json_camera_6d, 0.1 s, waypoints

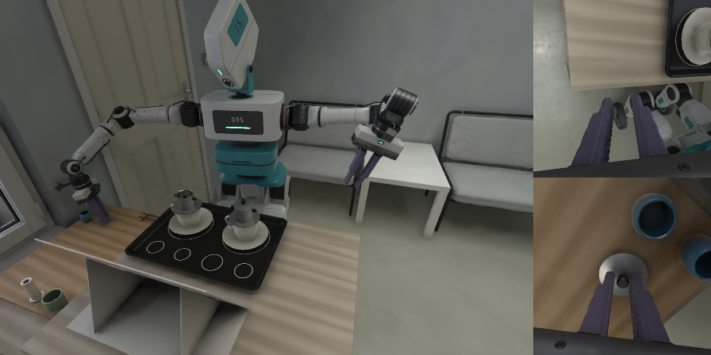R -734 175 1213, 19 84 52, -16 -49 86, 20. L 264 13 824, -31 79 53, -93 -35 -2, 24. Base. Camera 1438, -3 -86 -50
{"right": {"position": [-0.734, 0.175, 1.213], "rotation": [-0.969, 0.246, -0.037, -0.158, -0.492, 0.856], "gripper": 0.020}, "left": {"position": [0.264, 0.013, 0.824], "rotation": [-0.175, 0.504, -0.846, -0.935, -0.355, -0.017], "gripper": 0.024}, "base": [0.000, 0.000, 0.000]}

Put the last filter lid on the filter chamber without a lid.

{"right": {"position": [-0.734, 0.174, 1.213], "rotation": [-0.968, 0.249, -0.034, -0.158, -0.499, 0.852], "gripper": 0.000}, "left": {"position": [0.263, 0.012, 0.824], "rotation": [-0.175, 0.504, -0.846, -0.935, -0.355, -0.017], "gripper": 0.024}, "base": [0.000, 0.000, 0.000]}
